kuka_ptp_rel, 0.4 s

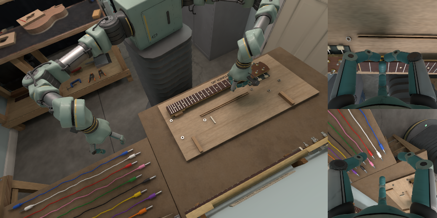R joints 91 77 -83 101 -129 120 52, 420 -484 164, 0 0 -100, -36 93 0, 80, tips 0 -48 147, 42 24 147, -42 24 147. L joints 90 34 -99 101 -121 96 -30, 499 149 76, 0 0 -100, 37 -93 1, 10, tips 0 13 132, 12 -6 132, -12 -6 132. Torso joints 397. Base. Camera 779 -344 739, -51 17 -84, 55 82 -16

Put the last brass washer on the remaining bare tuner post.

R: PTP_REL {A1 -0.07, A2 0.03, A3 -0.01, A4 -0.20, A5 0.07, A6 -0.12, A7 -0.16}
R: GRIP(79.8)
L: PTP_REL {A1 1.57, A2 12.76, A3 -1.79, A4 8.10, A5 -0.36, A6 -0.21, A7 -3.60}
L: GRIP(0.0)
